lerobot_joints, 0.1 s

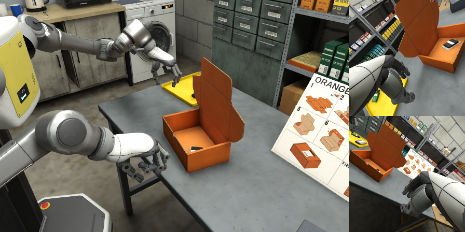R joints -7 80 12 139 63 -57 31, 505 -395 203, 19 6 -98, 93 31 20, 26, tips 15 30 134, 25 71 136, 7 72 135, -11 44 72. L joints 43 47 -38 130 41 -94 54, 597 167 150, 0 0 -100, -97 24 0, 50, tips 13 -18 134, 26 -84 136, 7 -84 135, -11 -43 71. Torso joints 673. Base. Camera 522 -872 667, 8 83 -55, 99 -12 -3
{"right_j1.pos": -7.4, "right_j2.pos": 79.7, "right_j3.pos": 11.9, "right_j4.pos": 139.1, "right_j5.pos": 63.3, "right_j6.pos": -57.3, "right_j7.pos": 31.4, "right_grip.pos": 25, "right_thumb_x.pos": 15.2, "right_thumb_y.pos": 29.7, "right_thumb_z.pos": 133.9, "right_index_x.pos": 25.4, "right_index_y.pos": 71.5, "right_index_z.pos": 135.8, "right_middle_x.pos": 7.2, "right_middle_y.pos": 72.1, "right_middle_z.pos": 135.4, "right_ring_x.pos": -10.9, "right_ring_y.pos": 43.8, "right_ring_z.pos": 71.6, "left_j1.pos": 43.3, "left_j2.pos": 46.7, "left_j3.pos": -37.6, "left_j4.pos": 129.5, "left_j5.pos": 41.3, "left_j6.pos": -93.7, "left_j7.pos": 53.8, "left_grip.pos": 48, "left_thumb_x.pos": 13.2, "left_thumb_y.pos": -17.9, "left_thumb_z.pos": 134.0, "left_index_x.pos": 25.7, "left_index_y.pos": -83.6, "left_index_z.pos": 135.6, "left_middle_x.pos": 7.4, "left_middle_y.pos": -83.8, "left_middle_z.pos": 135.3, "left_ring_x.pos": -11.0, "left_ring_y.pos": -43.2, "left_ring_z.pos": 71.2, "t1.pos": 672.6, "forward.pos": 0.0, "left.pos": 0.0, "turn_left.pos": 0.0}

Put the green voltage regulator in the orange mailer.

{"right_j1.pos": -7.3, "right_j2.pos": 79.8, "right_j3.pos": 11.7, "right_j4.pos": 139.1, "right_j5.pos": 63.2, "right_j6.pos": -57.3, "right_j7.pos": 31.5, "right_grip.pos": 25, "right_thumb_x.pos": 15.3, "right_thumb_y.pos": 29.5, "right_thumb_z.pos": 133.9, "right_index_x.pos": 25.4, "right_index_y.pos": 71.5, "right_index_z.pos": 135.8, "right_middle_x.pos": 7.0, "right_middle_y.pos": 72.4, "right_middle_z.pos": 134.6, "right_ring_x.pos": -11.0, "right_ring_y.pos": 43.8, "right_ring_z.pos": 71.7, "left_j1.pos": 41.5, "left_j2.pos": 49.9, "left_j3.pos": -34.6, "left_j4.pos": 127.3, "left_j5.pos": 41.2, "left_j6.pos": -93.6, "left_j7.pos": 54.8, "left_grip.pos": 48, "left_thumb_x.pos": 13.1, "left_thumb_y.pos": -18.2, "left_thumb_z.pos": 134.0, "left_index_x.pos": 26.2, "left_index_y.pos": -83.7, "left_index_z.pos": 135.6, "left_middle_x.pos": 7.3, "left_middle_y.pos": -83.6, "left_middle_z.pos": 135.4, "left_ring_x.pos": -11.1, "left_ring_y.pos": -43.7, "left_ring_z.pos": 70.6, "t1.pos": 672.6, "forward.pos": 0.0, "left.pos": 0.1, "turn_left.pos": 0.0}
